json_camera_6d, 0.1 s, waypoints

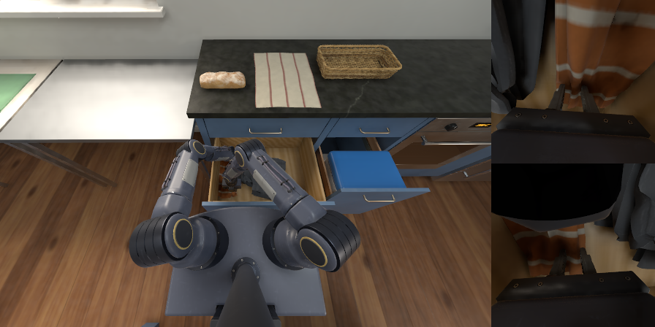R -81 170 1058, 0 51 86, 100 0 0, 26. L -87 -26 1161, 0 14 99, -100 1 0, 31. Base. Head 0 62. Camera 1032, 0 -47 -88
{"right": {"position": [-0.081, 0.170, 1.058], "rotation": [-0.001, -0.860, 0.510, 1.000, -0.001, 0.001], "gripper": 0.026}, "left": {"position": [-0.087, -0.026, 1.161], "rotation": [0.012, 0.991, -0.137, -1.000, 0.012, 0.000], "gripper": 0.031}, "base": [0.000, 0.000, 0.000], "head": [-0.001, 1.083]}

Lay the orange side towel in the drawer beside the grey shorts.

{"right": {"position": [-0.074, 0.171, 1.059], "rotation": [-0.003, -0.855, 0.518, 1.000, -0.004, -0.001], "gripper": 0.039}, "left": {"position": [-0.081, -0.025, 1.161], "rotation": [0.009, 0.991, -0.137, -1.000, 0.008, -0.003], "gripper": 0.038}, "base": [0.000, -0.001, 0.000], "head": [-0.018, 1.081]}
